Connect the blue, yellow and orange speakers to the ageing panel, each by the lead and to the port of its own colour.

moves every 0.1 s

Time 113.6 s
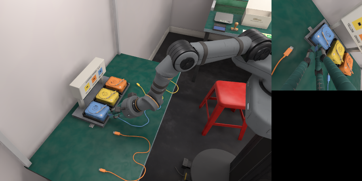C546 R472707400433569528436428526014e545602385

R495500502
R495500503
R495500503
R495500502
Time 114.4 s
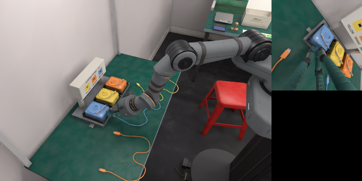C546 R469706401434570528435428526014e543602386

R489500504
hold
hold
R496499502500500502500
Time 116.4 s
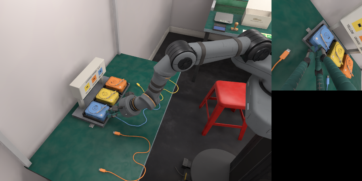C546 R469707401433569527436427526017e544603386

hold
hold
hold
hold
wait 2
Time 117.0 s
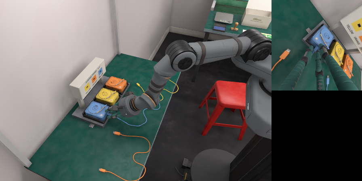C546 R469706401433569527437427526027e544603386

R509491497500499500500
R518481495500497500504
R528476503500493501500
R535478514500490501500
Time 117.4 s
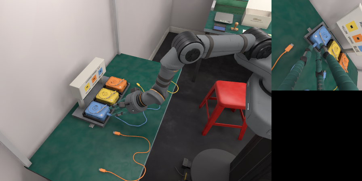C546 R478699402430568523436427521031e549595388

R537488528500488502500
R535499536500487502500
R534506541500486502500
R533507541500485502500
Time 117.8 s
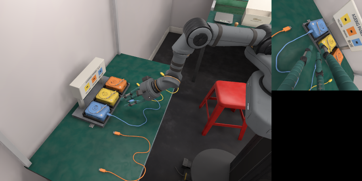C546 R492698417425565510435424508031e561592406

R534508541499485502500
R532510540499486502500
R525519535500486501500
R514528525500487501500
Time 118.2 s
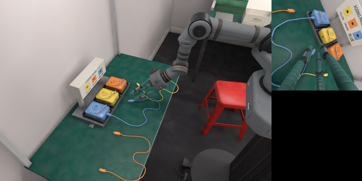C546 R504704432423563494437423495031e570597430

R505529514500491501500
R499523505500495501500
R498512500
hold
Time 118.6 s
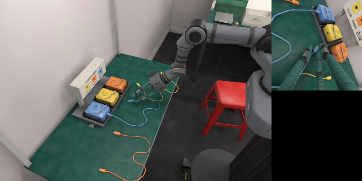C546 R503712434422562489439422491031e571608438

hold
hold
hold
R495503503499501500496
R492507506499502500500
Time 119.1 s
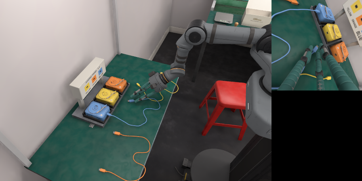C546 R502713435422562489438422492027e571609438

R493509506
R496509503500501500500
R499508501
R500507500
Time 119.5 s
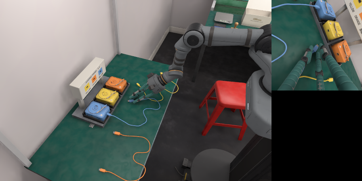C546 R501716436422562490438422493027e570613438

R500505500
R501503500500500500473
R500503500
hold
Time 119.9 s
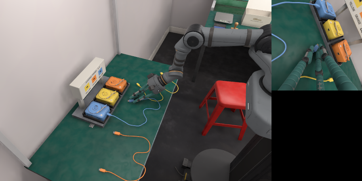C546 R501717437422562491439421493020e570614438

hold
R500502498
hold
hold
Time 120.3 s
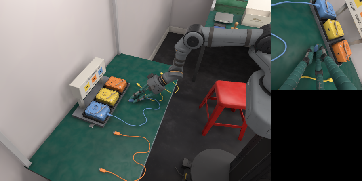C546 R501717437422562491439421493019e570614438

hold
hold
R501491498
R501479497
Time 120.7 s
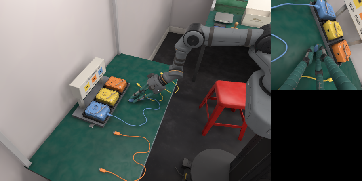C546 R501715436422562490438422493018e570613438

R500469499500502500500
R501465499500504500500
R502458499500507500500
R500452501500511500500
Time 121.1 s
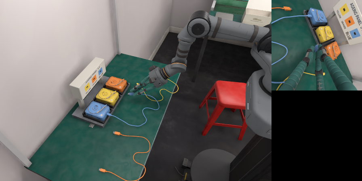C546 R502698436422562497438422498018e571598435

R492450505500514500500
R481454511500517500500
R468464516500518500500
R459473520500518500500
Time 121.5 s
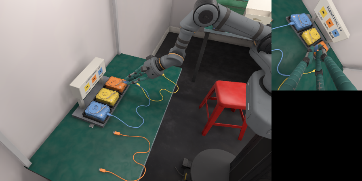C546 R493681441423563515439422513018e570581426

R455482521501516500500
R455488521501514500500
R458495519501510501500
R461499517501507501500
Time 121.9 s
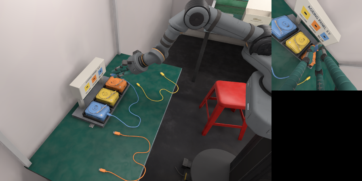C546 R474677449427563528442422523018e561581422

R469501514
R477502511500502501500
R488501507
R496500502
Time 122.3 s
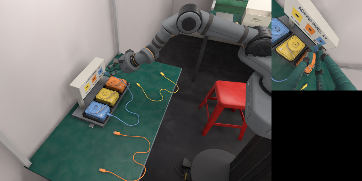C546 R466678453428562530443422524018e555586422

hold
hold
hold
hold
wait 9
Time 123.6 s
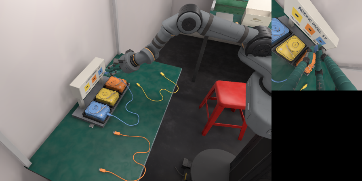C546 R466678453427562530443421524018e555586422

R496499502500501499500
R492499503501502499500
R490499503
R492500503
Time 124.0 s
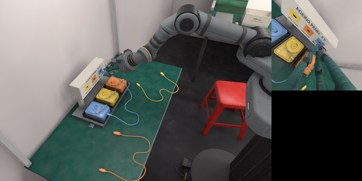C546 R463677454428562532443422524018e553586422

R494500503
R495499503
R495500502
R495500502
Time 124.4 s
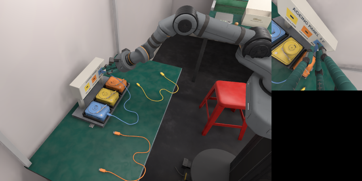C546 R461677455429562532443422525018e552587422

R494500502
R493500503
R492500504
R491500505
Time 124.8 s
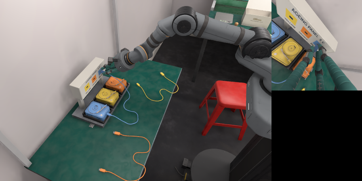C546 R460677455429563531442422525018e551588422

R490500505
R488501506
hold
R492500504
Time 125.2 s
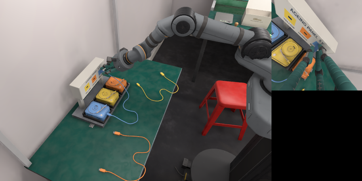C546 R459677456429564531442423525018e550589422

R494500503
R497499502
R500499501
R502499500
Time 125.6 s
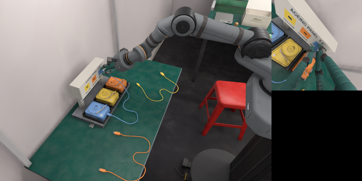C546 R459678456429563531442422525018e551588422

hold
hold
R502499500500501500512
hold
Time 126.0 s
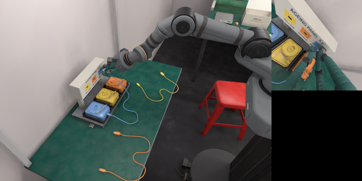C546 R459677456429562532443422525020e551588422

hold
R500500499
hold
hold
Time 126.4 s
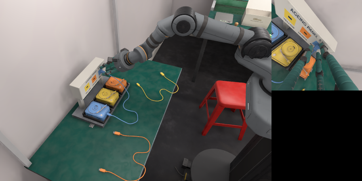C546 R459677456429562532443422525031e551588422

hold
R511497496
R522494491500501500500
R536493490500504500500
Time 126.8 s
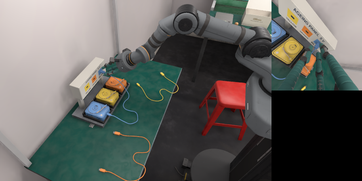C546 R464676454429562533443422525031e553585421

R545496491499507499496
R548506498499510499500
R548515506499512498500
R547523514499514498500
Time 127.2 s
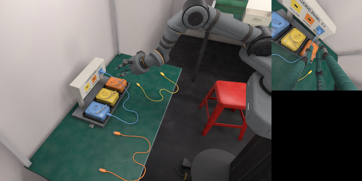C546 R483678452434563541446423534027e558578418

R546526518498515498500
R544529519498515498500
R542531518499515498500
R535535517499514498500
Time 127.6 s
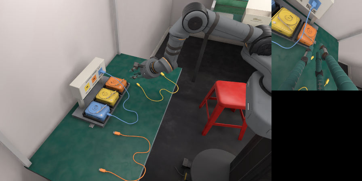C546 R502689460446566552453425546027e559584419

R527539515499512498500
R516540513499510498500
R509538510500507498500
R503531507500504499500
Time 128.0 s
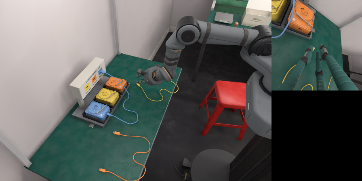C546 R510706466456568559459426554027e555598420

R500522504500502500500
R499511502
hold
R500500499
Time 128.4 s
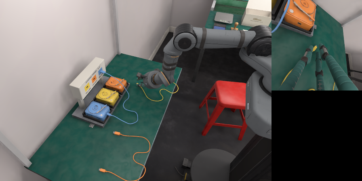C546 R510712467457568560460426554027e554605421

R500500499
hold
hold
R499503503499502500495
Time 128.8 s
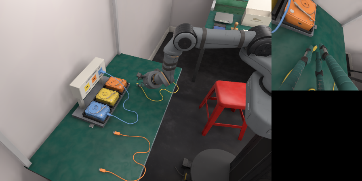C546 R510712467457568559460427555027e554604420

R498506505
R498508504500502500500
R499508503
R500508500
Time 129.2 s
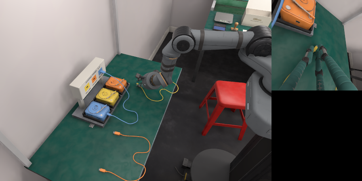C546 R510716469458568560461427556022e553608421

R500507500
R501505500
R500503501500500500478
hold
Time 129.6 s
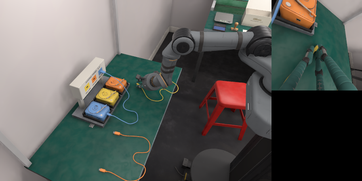C546 R510717468458568560461427556017e553610421

R500503500
R499502500
hold
hold
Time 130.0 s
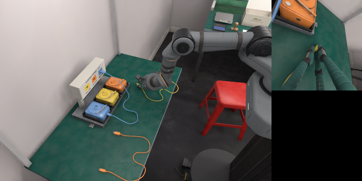C546 R510717468458568561461427556015e553610421

hold
hold
R499491499
R499479498500499500500
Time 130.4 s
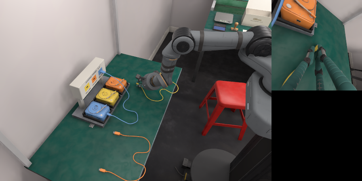C546 R509715468458568560461427556014e553609421

R499471492500497500500
R500471483500494500500
R497472470500489500500
R492476459500485500500
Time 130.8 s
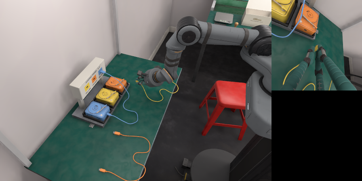C546 R509703459451568555455427551014e555596418

R486485452500484499500
R479494449500483499500
R474501449500483500500
R472505452500483500500
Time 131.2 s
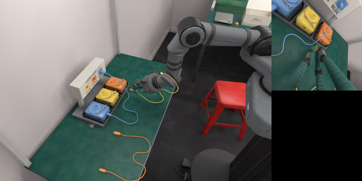C546 R499700438440568541443427538014e555592408

R471510459500485500500
R470514468499487500500
R475514479499490500500
R482512488499493501500
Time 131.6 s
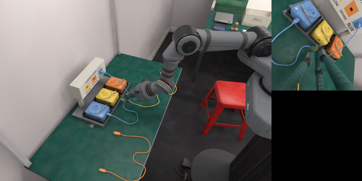C546 R488706426434568531438427528014e551597403

R491507495
hold
R500500500
hold
hold
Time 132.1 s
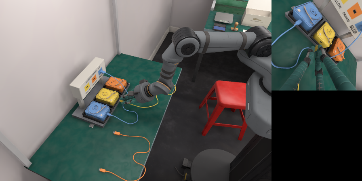C546 R487707425433568529438427527014e551600404

hold
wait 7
R497498502501499500500
R494497504
R493498504
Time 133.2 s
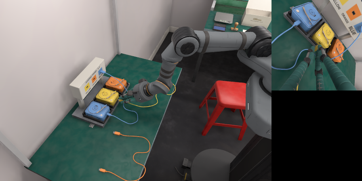C546 R485706426432568529438426526014e551600404

R494499503
R494500502
R495500502
R495500502
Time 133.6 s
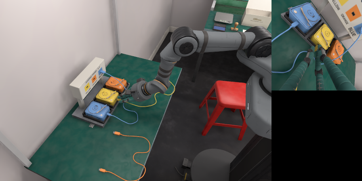C546 R483706427432568529437426526014e550600405

R495500502
R494499502500500500500
R494499502
R493500503
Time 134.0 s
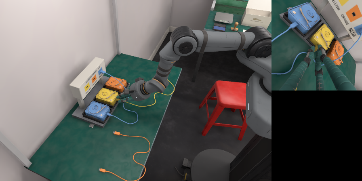C546 R481706427433569529437427526014e549600406

R491500504
R490500504
R489500504
hold
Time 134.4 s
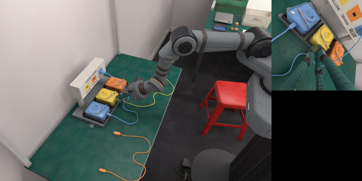C546 R480707428434569529436428527014e549600406

R492499503
R495499502
R499499500
R501499499
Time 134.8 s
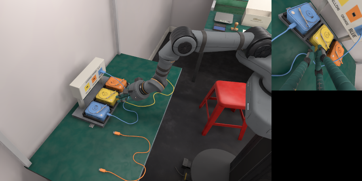C546 R480707428433568529437427526014e549600406

R503499499
R503499499
R502499499
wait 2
R501499500
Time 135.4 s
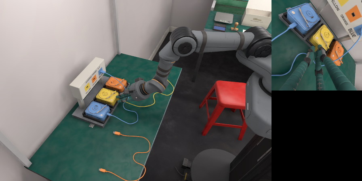C546 R481707428432568529437427526014e549600406

hold
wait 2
R500500500
hold
hold
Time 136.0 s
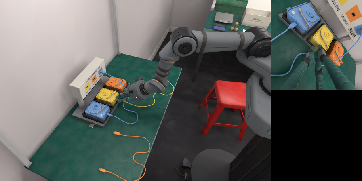C546 R481707428433568529437427526014e549601406

hold
R500499500500500500512
hold
hold
hold
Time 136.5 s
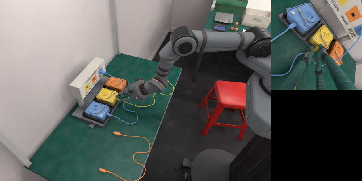C546 R481706428433568529437427526026e549600406

hold
hold
R508491495
R516481489500499500504
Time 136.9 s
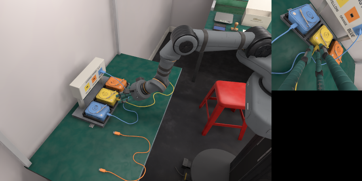C546 R483704426433568529437427526027e550599405

R520476476500498501500
R518478464500498502500
R511489453501497502500
R504500447501497501500
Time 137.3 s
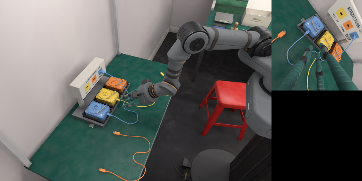C546 R489697410430566526438425523031e553590395

R500506444501497501500
R499506445501497502500
R499507445501496503500
R498510448501496502500
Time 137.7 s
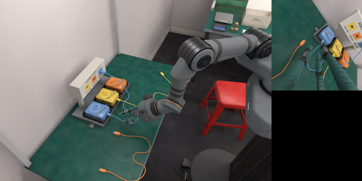C546 R489700387426564523439423519031e553594376

R495518456500496502500
R492527469500497502500
R492528485500498501500
R493522496
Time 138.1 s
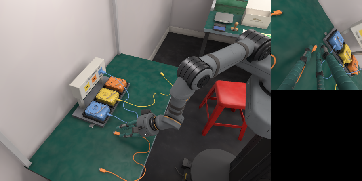C546 R485710376424562521440421517031e552605366

R496512500500499500500
hold
hold
R501500500
hold
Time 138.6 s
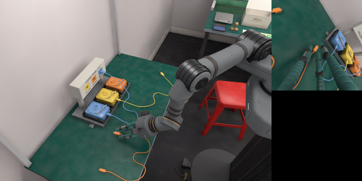C546 R485712376424562521440421516031e551609366

hold
hold
R497502503500500500496
R495503505
R494504507
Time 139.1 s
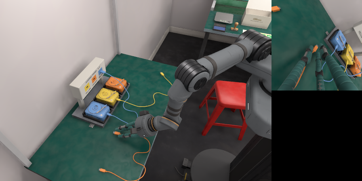C546 R483713377424562521440421516027e551609367

R495504506
R497505504
R499507501
R500508500
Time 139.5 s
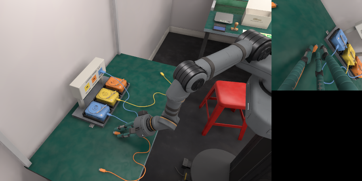C546 R482716378424562521440422516027e550612369

R500507500
R500505500
R500503500500499500473
R500503500
